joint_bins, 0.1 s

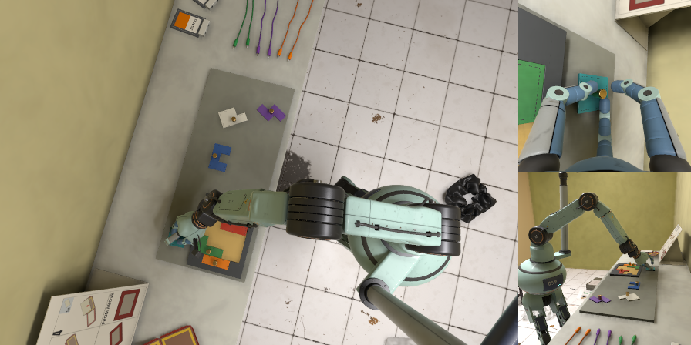R joints -35 48 94 -70 -28 97, 469 507 40, 21 75 -62, 92 7 40, 24, tips 0 -20 146, 17 10 147, -17 10 147. Torso joints 286. Camera 342 231 1023, 7 -7 -100, -75 -66 0

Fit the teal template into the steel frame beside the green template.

128 128 128 128 128 128 27 128 128 128 128 128 128 128 128 128 128
